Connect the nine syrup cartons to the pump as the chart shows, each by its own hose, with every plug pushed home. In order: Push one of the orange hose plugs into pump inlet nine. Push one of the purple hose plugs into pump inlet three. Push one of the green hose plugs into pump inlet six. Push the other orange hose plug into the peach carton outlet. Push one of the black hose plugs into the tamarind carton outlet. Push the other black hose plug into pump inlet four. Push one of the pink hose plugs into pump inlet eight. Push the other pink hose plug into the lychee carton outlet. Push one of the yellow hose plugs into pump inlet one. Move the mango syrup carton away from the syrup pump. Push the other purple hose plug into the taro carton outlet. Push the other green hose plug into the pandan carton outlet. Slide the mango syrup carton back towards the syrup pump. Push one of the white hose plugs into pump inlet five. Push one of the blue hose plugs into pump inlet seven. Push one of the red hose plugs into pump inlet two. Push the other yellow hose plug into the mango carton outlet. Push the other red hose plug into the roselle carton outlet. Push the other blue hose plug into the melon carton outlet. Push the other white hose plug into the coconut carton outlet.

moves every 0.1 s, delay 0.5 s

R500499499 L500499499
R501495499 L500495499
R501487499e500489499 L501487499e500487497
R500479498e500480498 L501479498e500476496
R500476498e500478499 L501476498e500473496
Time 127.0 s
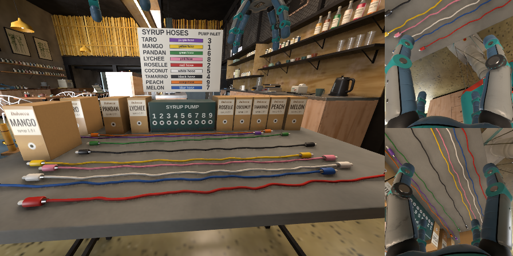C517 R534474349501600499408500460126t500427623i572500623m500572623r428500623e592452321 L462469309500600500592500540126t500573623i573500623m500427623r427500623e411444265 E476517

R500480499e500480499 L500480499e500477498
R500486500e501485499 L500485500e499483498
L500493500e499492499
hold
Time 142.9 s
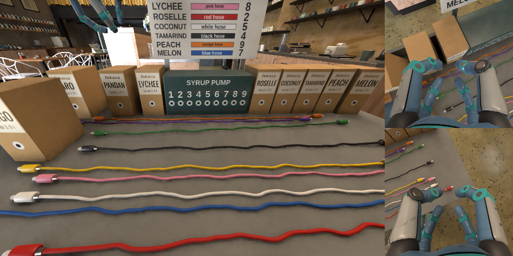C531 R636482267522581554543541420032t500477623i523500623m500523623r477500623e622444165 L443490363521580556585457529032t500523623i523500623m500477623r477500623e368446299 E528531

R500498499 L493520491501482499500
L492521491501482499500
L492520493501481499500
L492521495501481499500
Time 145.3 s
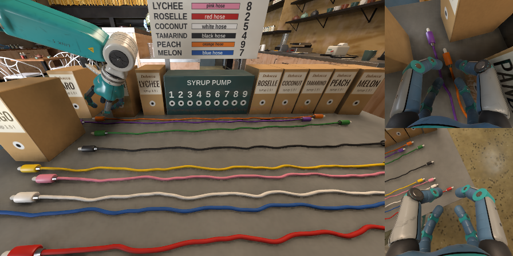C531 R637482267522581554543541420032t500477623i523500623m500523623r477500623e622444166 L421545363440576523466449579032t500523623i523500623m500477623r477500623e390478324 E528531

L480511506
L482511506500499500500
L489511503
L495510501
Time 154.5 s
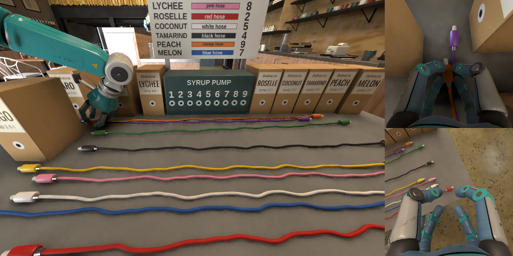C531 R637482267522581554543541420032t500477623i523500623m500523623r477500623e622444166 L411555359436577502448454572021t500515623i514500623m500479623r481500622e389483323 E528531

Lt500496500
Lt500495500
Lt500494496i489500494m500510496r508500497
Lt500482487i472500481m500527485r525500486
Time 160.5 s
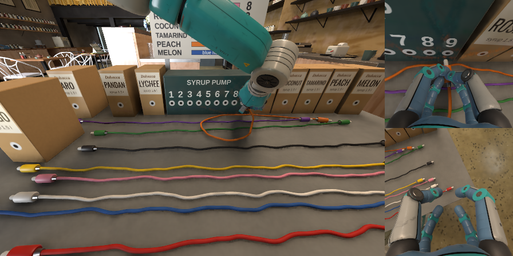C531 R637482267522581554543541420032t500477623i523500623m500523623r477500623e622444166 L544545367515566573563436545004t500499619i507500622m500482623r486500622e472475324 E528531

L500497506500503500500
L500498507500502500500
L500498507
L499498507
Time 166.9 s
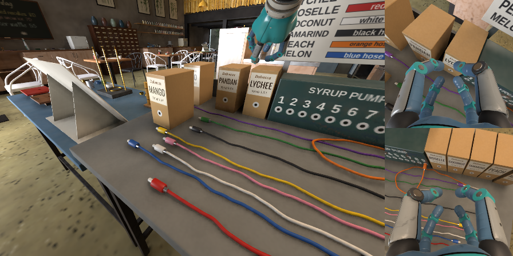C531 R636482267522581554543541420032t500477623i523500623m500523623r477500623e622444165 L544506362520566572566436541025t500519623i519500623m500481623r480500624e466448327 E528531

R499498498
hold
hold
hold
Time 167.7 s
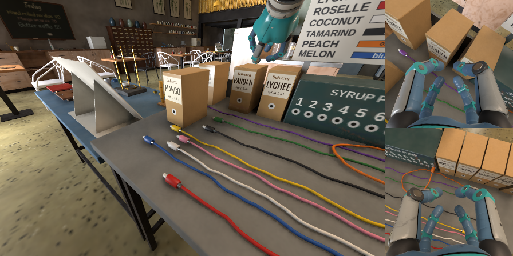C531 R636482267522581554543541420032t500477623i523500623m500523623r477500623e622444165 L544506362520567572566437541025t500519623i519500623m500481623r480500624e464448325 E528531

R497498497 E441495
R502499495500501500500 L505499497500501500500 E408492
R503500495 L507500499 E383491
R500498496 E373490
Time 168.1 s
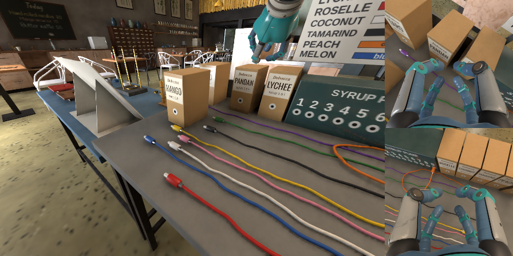C532 R636482267522581554543541420032t500477623i523500623m500523623r477500623e622444166 L544506362520567572566437541025t500519623i519500623m500481623r480500624e464448325 E528531

R498497499 L496497498 E379490
R497499503 L495499499 E401492
L497500500 E434494
R499498500 L499498499
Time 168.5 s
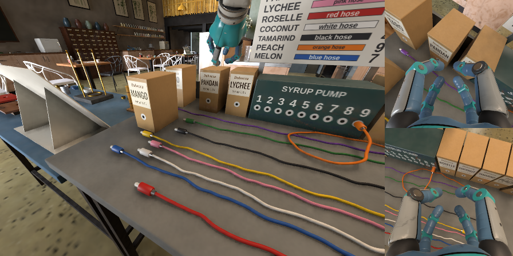C530 R623483302507581558563541434032t500477623i523500623m500523623r477500623e635444200 L509506370500567575553437556025t500519623i519500623m500481623r480500624e441449313 E513530

R499497498500499500500 L499497497500499500500
R499498499
L500499500
hold
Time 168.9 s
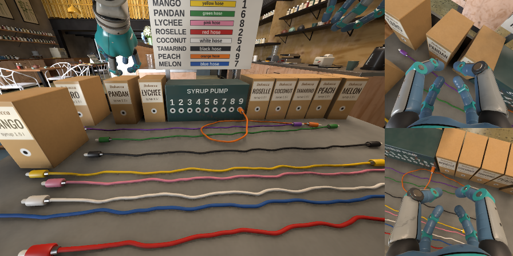C528 R573483354479581554587541472032t500477623i523500623m500523623r477500623e633445271 L441507359465566566519436575025t500519623i519500623m500481623r480500624e408450277 E484528

hold
R501503500501505500500
R501510503501510500500
R501516505501514501500
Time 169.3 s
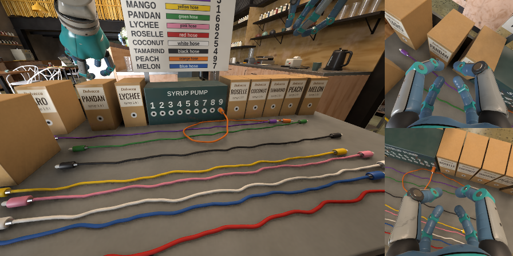C527 R562483360474581552589541479032t500477623i523500623m500523623r477500623e629446283 L430507354459567562513436576025t500519623i519500623m500481623r480500624e404450270 E480527

R501518506501517501500
R501520507501518500500
R501520507500518500500
R501520507500518500500
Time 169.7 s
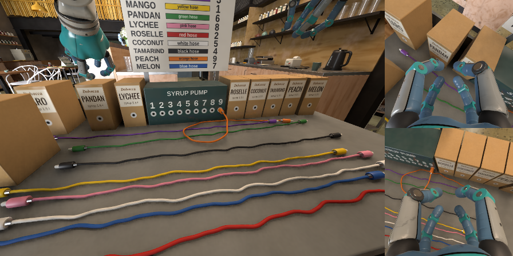C527 R563485361477581554588541475032t500477623i523500623m500523623r477500623e629446283 L430507354459567562513436576025t500519623i519500623m500481623r480500624e405450270 E480527

R501520507501519500500
R501520507501519500500
R501520507501518500500
R501520507501518500500
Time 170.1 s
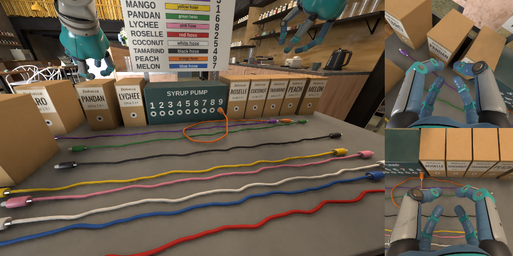C527 R563495364493580559577542452032t500477623i523500623m500523623r477500623e625448290 L430507354459567562513437576025t500519623i519500623m500481623r480500624e405450270 E480527

R501520507501519500500e483507520
R501520507501519500500
R500519508501518500500
R501520508500518500500
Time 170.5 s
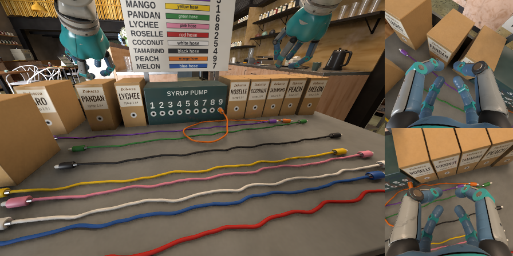C527 R564505368510580560561543433032t500477623i523500623m500523623r477500623e620451298 L430507354459567562513437576025t500519623i519500623m500481623r480500624e405450270 E480527

R501521507500518500500
R501520507501518500500
R501519508501518499500
R502520508500518499500
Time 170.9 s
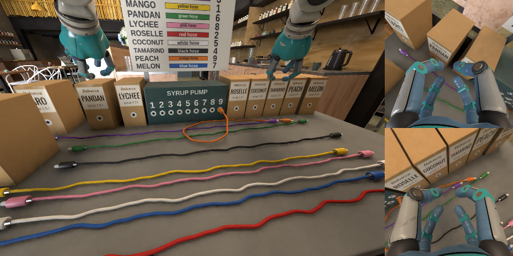C527 R565513371524579556543544421032t500477623i523500623m500523623r477500623e614454305 L430507354459567562513437576025t500519623i519500623m500481623r480500624e405450270 E480527

R501520508500518500500
R501520508501519500500
R501520508501518499500
R501520507500518499500
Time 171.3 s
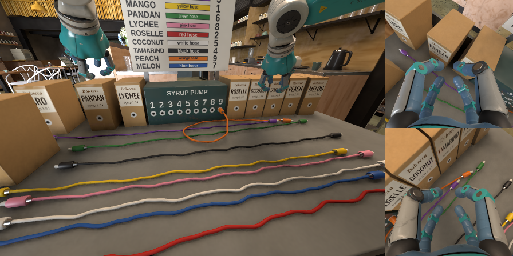C527 R566523375541578547516544412032t500477623i523500623m500523623r477500623e604461314 L430507354459567562513437576025t500519623i519500623m500481623r480500624e405450270 E480527

R502520507500518499500
R502520508501518500500
R502520508501517500500
R501517506500515499500
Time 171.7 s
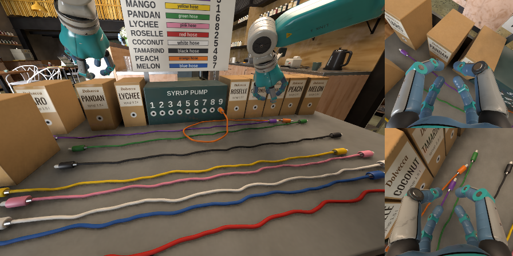C527 R567533379553578534492545411032t500477623i523500623m500523623r477500623e594469320 L430507354459567562513437576025t500519623i519500623m500481623r480500624e405450270 E480527

R501512504500512499500
R501506502
R501501500501502500500
hold
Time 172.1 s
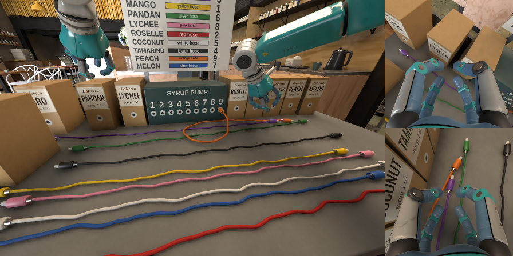C527 R568541381560577520471545416032t500477623i523500623m500523623r477500623e586475323 L430507354459567562513437576025t500519623i519500623m500481623r480500624e405450270 E480527

hold
R507505499500501500500
R515512497500502500500
R516515497500502500500
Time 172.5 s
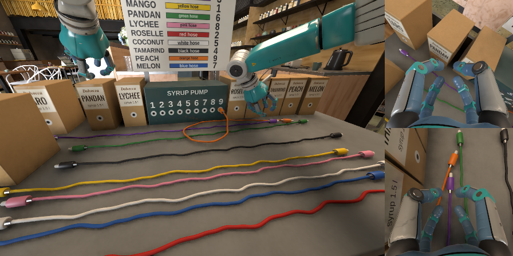C527 R568546383563576511459545421032t500477623i523500623m500523623r477500623e578481324 L430507354459567562513437576025t500519623i519500623m500481623r480500624e405450270 E480527

R512513498500502500500
R507511498
R503510499
R503507500
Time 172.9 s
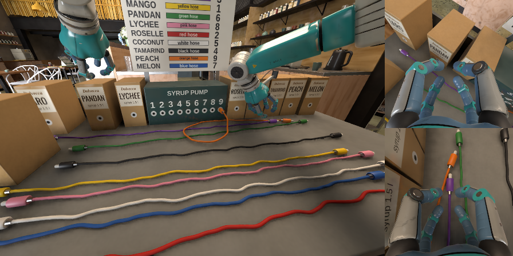C527 R571549383564576510458546422032t500477623i523500623m500523623r477500623e579482324 L430507354459567562513437576025t500519623i519500623m500481623r480500624e405450270 E480527

R505503502
R506500504
R508500504
R509500502
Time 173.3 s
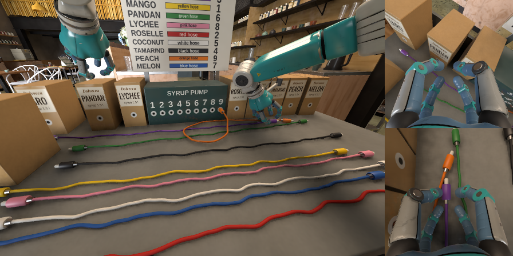C527 R574554382564576509456546422032t500477623i523500623m500523623r477500623e580485323 L430507354459567562513437576025t500519623i519500623m500481623r480500624e405450270 E480527

R509501500
R506501499
Rm500501501r499500501
R502501499m500502501
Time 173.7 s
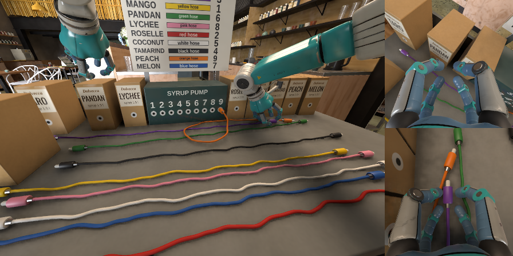C527 R577556384564576509457546422032t500477623i523500623m500523623r477500623e579486323 L430507354459567562513436576025t500519623i519500623m500481623r480500624e405450270 E480527

Rr498500501
Rt500504500i496500500m500497500r503500500
Rt500505500i495500500m500496500r505500500
Rt500505500m500495500
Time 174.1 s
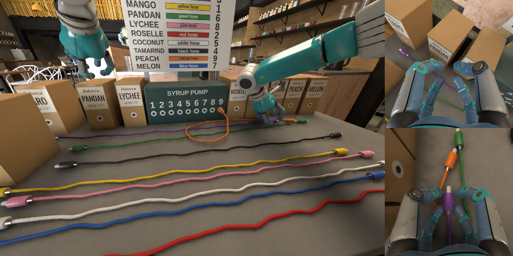C527 R579556384564577509456546422032t500477623i523500623m500522623r478500623e580486323 L430507354459567562513436576025t500519623i519500623m500481623r480500624e405450270 E480527

Rt500505500i495500500m500501500r501500500
Rt500505500i495500500m500501500r499500500
Rt500505500i495500500
Rt500505500i495500500
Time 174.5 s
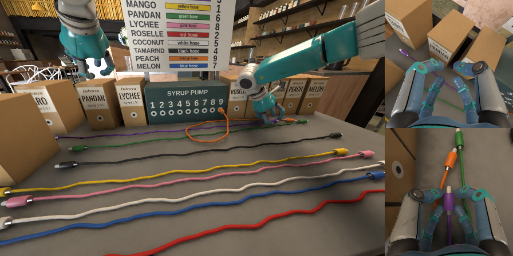C527 R579556384564577509456546422029t500479623i521500623m500521623r479500623e580486323 L430507354459567562513436576025t500519623i519500623m500481623r480500624e405450270 E480527

Rt500505500i495500500
Rt500505500i495500500
Rt500505500i494500500
R501499498t500500499i494500500
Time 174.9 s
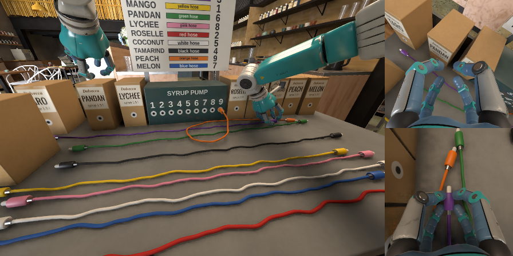C527 R579556384564576509456546422020t500486623i515500623m500520623r480500623e580486323 L430507354459567562513437576025t500519623i519500623m500481623r480500624e405450270 E480527

R501497497t500507496i490500494m500490496r510500496
R501493496t500508496i490500494r511500496
R501486493
R502479491t500506497i492500495m500491496r511500495
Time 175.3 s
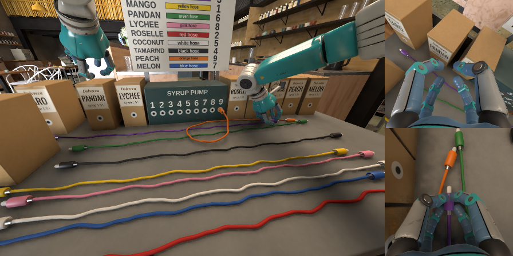C527 R579556384564576509456546422016t500491624i510500624m500520623r480500623e580486323 L430507354459567562513436576025t500519623i519500623m500481623r480500624e405450270 E480527

R502474489t500507496i490500494m500489496r512500495
R502473488t500508495i489500493m500488495r513500494
R502482492t500509495i488500492m500487494r514500493
Rt500509495i487500492m500486493r515500493
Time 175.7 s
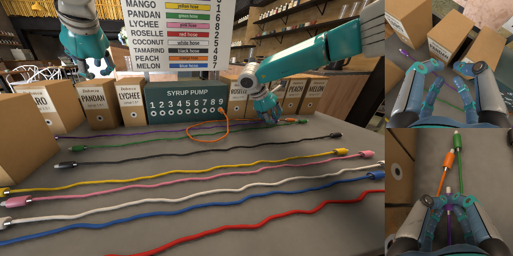C527 R579555383564576509457545422011t500494622i506500622m500518622r481500623e582485323 L430507354459567562513437576025t500519623i519500623m500481623r480500624e405450270 E480527

Rt500510494i486500491m500485492r517500492
Rt500511493i485500490m500483491r518500491
R500498499i484500489m500482491r519500490
Rt500512492i483500488m500481490r520500489
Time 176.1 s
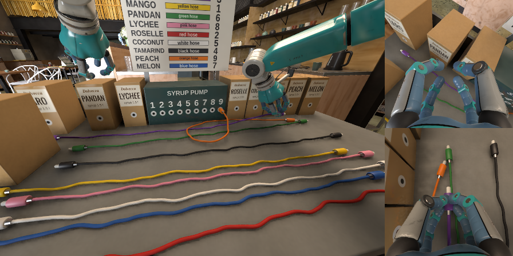C527 R580544379564576509457546422010t500494622i506500622m500517622r482500623e589478322 L430507354459567562513436576025t500519623i519500623m500481623r480500624e405450270 E480527

Rt500513492i482500487m500480489r521500488
Rt500513491i481500486m500479488r522500487
Rt500514491i480500486r523500487
Rt500515490i479500484m500478487r524500486
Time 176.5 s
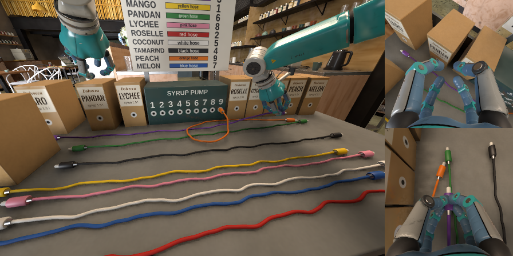C527 R580544379564576509456546422009t500495622i506500622m500517622r483500623e589478322 L430507354459567562513437576025t500519623i519500623m500481623r480500624e405450270 E480527

Ri478500483m500476486r525500485
Rt500516489i477500482m500475485r526500484
R498492499500498500500t500517488i476500481m500475484r527500483
R494479498500493500500i475500480m500474483r528500482
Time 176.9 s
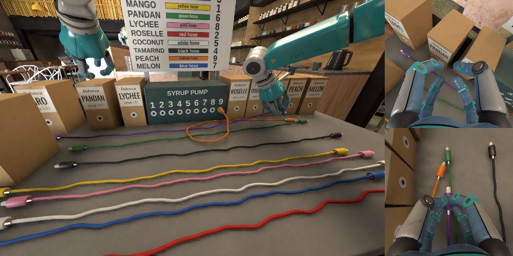C527 R580544379564576509457545422008t500495621i506500621m500517622r483500622e589478322 L430507354459567562513437576025t500519623i519500623m500481623r480500624e405450270 E480527

R489466497501488500500t500518487i474500479m500473482r529500481
R485458496501485499500t500518486i473500478m500472481r530500480e509472497
R481456495501484498500t500519486i472500477m500471480r530500479
R477459494501484498500t500520485i471500475m500470479r531500478
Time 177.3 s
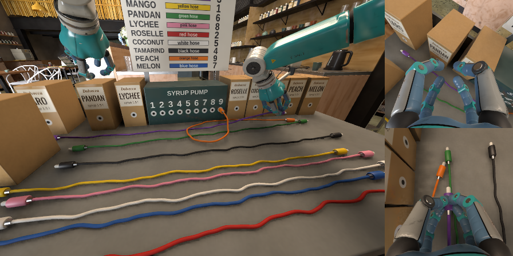C527 R580544379564576509457545422007t500496621i506500621m500516622r483500622e589478322 L430507354459567562513437576025t500519623i519500623m500481623r480500624e405450270 E480527

R473465494500483499500t500520484i470500474m500469477r532500477
R470470494500483499500t500521484i470500473r533500476
R464476493501483499500t500521483i469500472m500467475r533500475
R459481492501483499500t500522482i468500470m500466474r534500474
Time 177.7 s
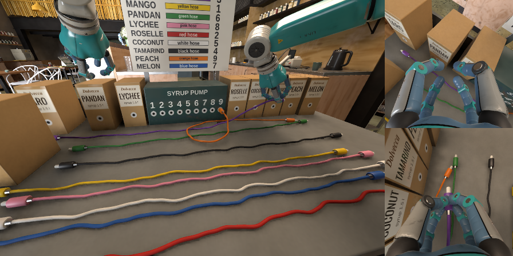C527 R573527378561575524475547415007t500496621i506500621m500516622r483500622e593467320 L430507354459567562513436576025t500519623i519500623m500481623r480500624e405450270 E480527

R456486491501484499500i467500469m500466473r535500473
R454491491501483499500t500523481i467500468m500465472r535500472
R453496491501483499500t500523480i466500466m500464470r536500470
R453499491501483499500t500524479i466500465m500463469r537500469
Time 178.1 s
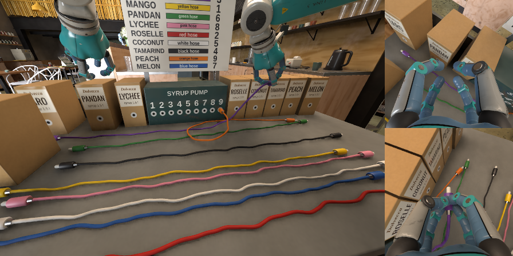C527 R562515376556574538496548412006t500497621i506500621m500516622r484500622e593461320 L430507354459567562513437576025t500519623i519500623m500481623r480500624e405450270 E480527

R453503491501483499500i465500464m500463468r537500468
R454506492502483500500t500520484i470500473m500468476r532500476
R455510492502483500500t500517487i472500477m500471480r529500480e473505505
R455514492501483500500e473507504
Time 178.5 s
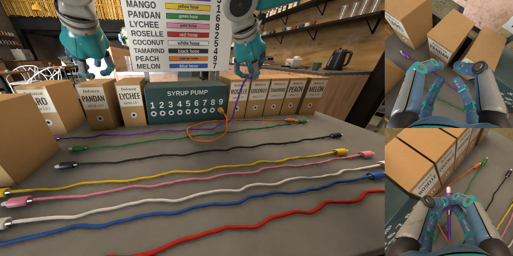C527 R542511373545572552519549415006t500497621i506500621m500516622r484500622e586459322 L430507354459567562513437576025t500519623i519500623m500481623r480500624e405450270 E480527

R455516492501483500500e474509503
R456518492502483500500
R457519492502483500500
R459524492502483500500
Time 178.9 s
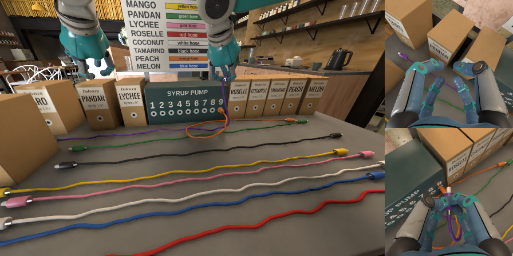C527 R521513370531571563541550424006t500497620i506500621m500516622r484500622e575461325 L430507354459567562513437576025t500519623i519500623m500481623r480500624e405450270 E480527

R461528493502483500500
R464532493502482500500
R469532496501484500500t500520484i469500472m500467475r532500476
R476530502501487500500t500522481i466500467m500464471r535500472
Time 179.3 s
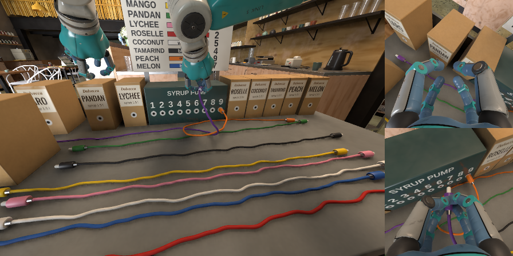C527 R500521367514569571559551438006t500497620i506500622m500516622r484500622e564464326 L430507354459567562513437576025t500519623i519500623m500481623r480500624e405450270 E480527

R483524509501492501500t500524478i464500462m500462466r538500467
R491520515
R496513514500499500500t500522481i466500466m500464470r536500471
R499504507500499500500t500517488i472500476m500470479r529500480
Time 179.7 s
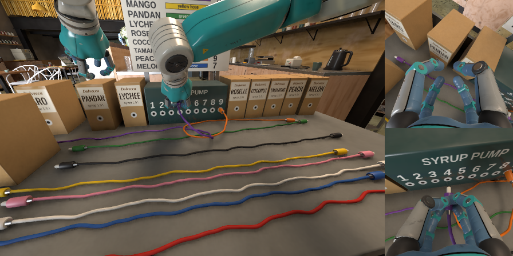C527 R482536365494567574575552458006t500497620i506500622m500516622r484500622e553475326 L430507354459567562513437576025t500519623i519500623m500481623r480500624e405450270 E480527

Ri472500477
R501498499
hold
hold
